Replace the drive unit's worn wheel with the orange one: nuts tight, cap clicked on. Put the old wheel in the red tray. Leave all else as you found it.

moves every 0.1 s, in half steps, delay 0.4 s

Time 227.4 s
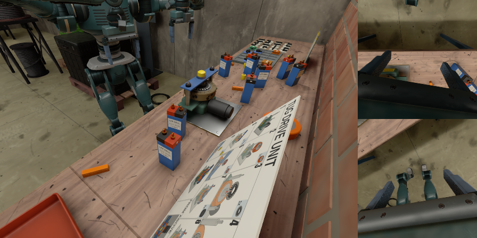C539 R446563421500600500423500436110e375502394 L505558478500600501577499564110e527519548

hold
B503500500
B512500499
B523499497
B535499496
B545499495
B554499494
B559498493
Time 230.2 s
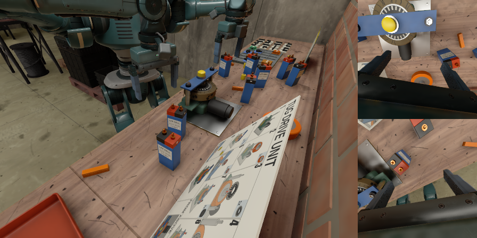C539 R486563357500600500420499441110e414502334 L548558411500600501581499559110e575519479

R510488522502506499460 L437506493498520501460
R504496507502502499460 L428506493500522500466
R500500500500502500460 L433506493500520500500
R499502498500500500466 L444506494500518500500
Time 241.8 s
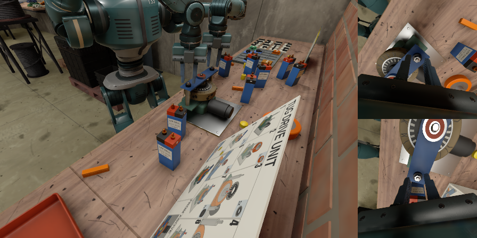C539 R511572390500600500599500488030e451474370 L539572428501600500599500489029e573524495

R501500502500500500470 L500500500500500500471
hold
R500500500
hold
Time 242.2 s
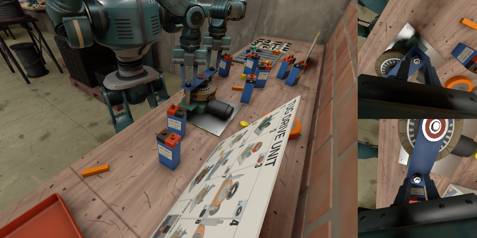C539 R511574390500600500599500488030e452475370 L539574428500600500599500489029e573525495

hold
hold
hold
hold
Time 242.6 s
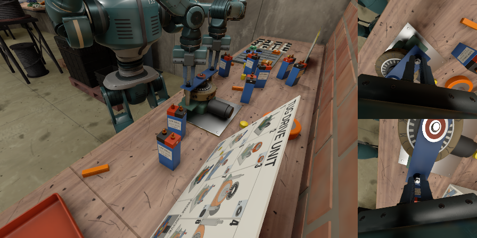C539 R511574390500600500599500488013e452475370 L539574428500600500599500489012e573525495

L502500499500456500500
L502500499500410500500
L502500499500394500500
R500500500500492500500 L502500499500392500500
R499500498500454500500 L502500499500392500500
R499500498500414500500 L502500499500392500500
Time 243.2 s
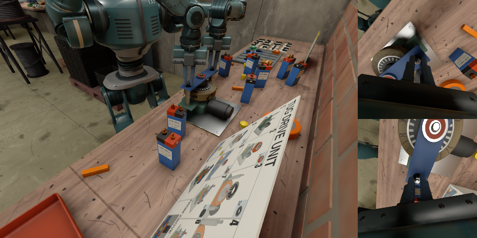C539 R511574390500600500599500488012e452475370 L539574428500600500599500510012e573525495

R499500498500396500500e497516479 L502500499500392500500e499494503
R499500498499392498500e494528464 L502500499499392498500
R499500498499390498500 L502500499499392498500
R498500496500392500500 L502500499500392500500
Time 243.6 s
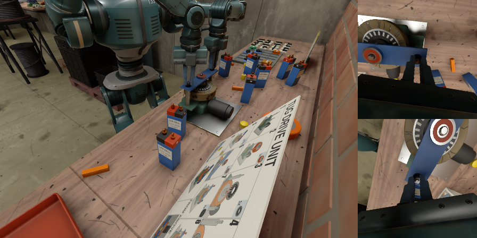C539 R511574390500600500599500512012e452476369 L539574428500600500562500578012e573526495

R498500496500390500500 L502500499500392500500
R500500496499390498500 L502500499500392500500
R500500496499390498500 L502500499500392500500
R500500496500390500500e496526480 L502500499500392500500
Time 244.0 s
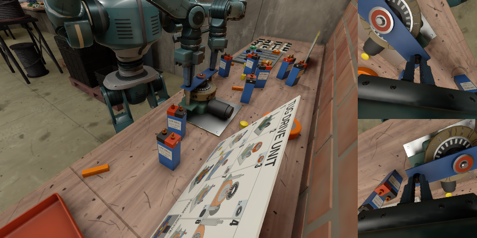C539 R511574390500600500561500579012e451482361 L539574428500600500488500599012e573525495

R499500494500392500500e497512490 L502500499500392500500e499492503
R499500494499392498500e495524482 L502500499500392500500
R499500494499392498500 L502500499500392500500
R499500494497390499500 L502500499500392500500
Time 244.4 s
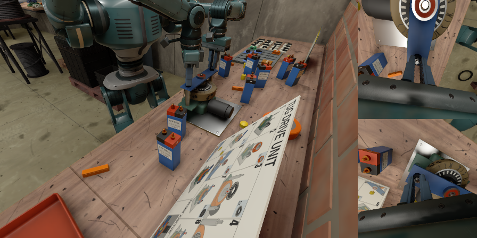C539 R511574390500600500483500599012e450489355 L539574428500600500420500561012e573525495

R499500494497390499500 L502500499500392500500
R499500494498392501500 L502500499500392500500
R498500492498392501500e500520491 L502500499500392500500
R500500491497390499500e498516492 L502500499500392500500
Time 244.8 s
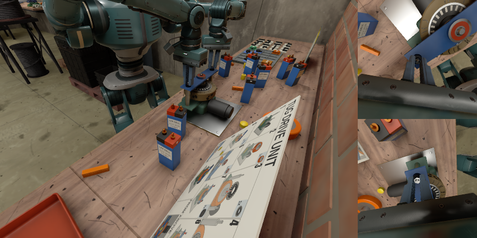C539 R511574391500600501417500556012e450495351 L539574428500600500401500486012e573524495

R500500491497392499500e498516492 L502500499500392500500
R500500491497392499500e498518492 L502500499500392500500
R500500491497392499500e498518492 L502500499500394500500
R500500491497400499500e499516494 L502500499500392500500
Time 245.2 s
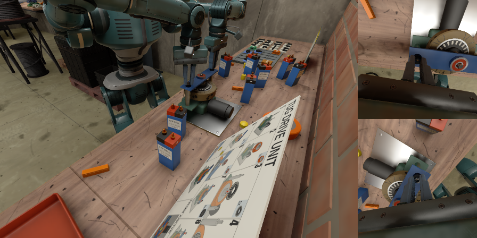C539 R511574391500600501403500478012e450500349 L539574428500600500441500419012e573525495

R500500491497438499500e498508496 L502498499500392500500
R500500491497478499500 L502498499500400500500
L502500499500436500500
R500500491498500501500
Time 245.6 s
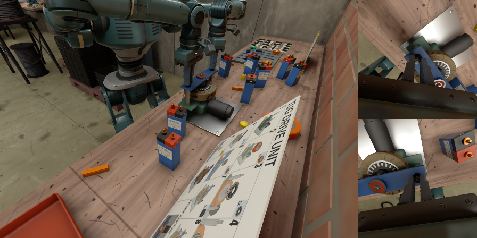C539 R511574391500600501449501414012e449504347 L539574428500600500516500401012e573525495

hold
hold
R500500491497502499510 L502500499500500500510
R500500491498502501509 L502500499500500500509
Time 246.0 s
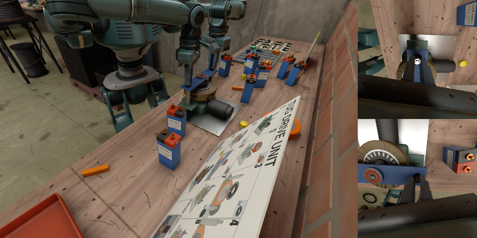C539 R511573391500600501466501406012e449506347 L539574428500600500567500426012e573525495

hold
hold
R500502500499506498500 L498500501500506500500
R500502500500544500500 L500500500500544500500
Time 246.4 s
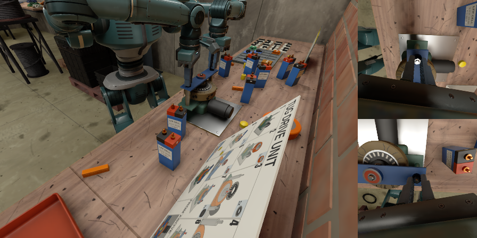C539 R511573390500600500465500406021e449506346 L539574428500600500568500426018e573525495

R500500500500586500500 L500500500500584500500e500496500
R502498499500604500500 L500500500500604500500
R500500500500606500500 L500500500499608498500
R498500501501608502500e501478511 L500500500501608497500
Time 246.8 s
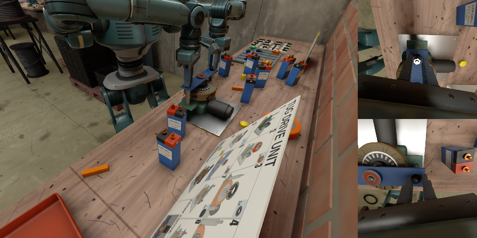C539 R511574390500600500460501408022e449506346 L539574428500600500563500423021e573525495

R501500502501606502500 L500498500502606499500e503498496
R501500502500606500500 L500498500500606500500
R500500500500608500500 L500500500500608500500
R498500501500608500500 L500502500500608500500
